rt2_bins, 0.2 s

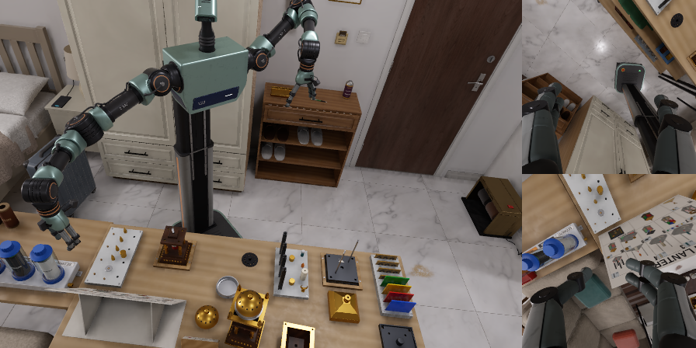R 378 -736 386, 0 1 -100, 90 43 0, 47, tips 0 -33 145, 12 32 147, -12 32 147. L 311 323 582, 0 0 -100, 0 -100 0, 126, tips 0 75 145, 12 -74 147, -12 -74 147. Base. Camera 1272 -707 1377, -55 49 -67, 59 80 9

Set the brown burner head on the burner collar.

0 127 128 128 128 128 128 159 128 128 128 128 128 128 128 128 128 126 127 129 128 128 128 0 128 128 128 128 128 128 128 128 128 142 137 133
